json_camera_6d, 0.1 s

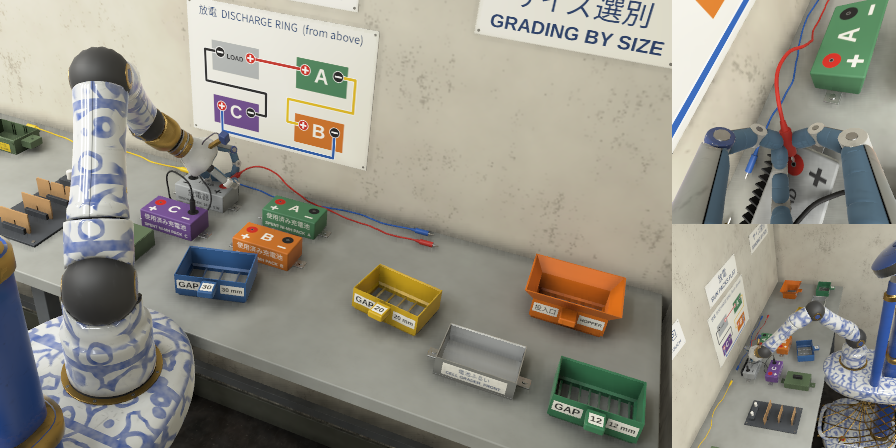R -232 -106 1574, 65 41 64, -39 90 -19, 6, tips 0 -9 131, 12 10 132, -8 -1 130. Base. Camera 1690, 6 -84 -54
{"arm": {"position": [-0.232, -0.106, 1.574], "rotation": [0.654, 0.122, -0.747, -0.387, 0.902, -0.191], "gripper": 0.006, "thumb": [0.000, -0.009, 0.131], "index": [0.012, 0.010, 0.132], "middle": [-0.008, -0.001, 0.130]}, "base": [0.000, 0.000, 0.000]}

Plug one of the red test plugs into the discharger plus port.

{"arm": {"position": [-0.234, -0.105, 1.575], "rotation": [0.654, 0.115, -0.748, -0.387, 0.900, -0.200], "gripper": 0.000, "thumb": [0.000, 0.001, 0.124], "index": [-0.006, -0.003, 0.119], "middle": [0.006, -0.004, 0.120]}, "base": [0.000, 0.000, 0.000]}
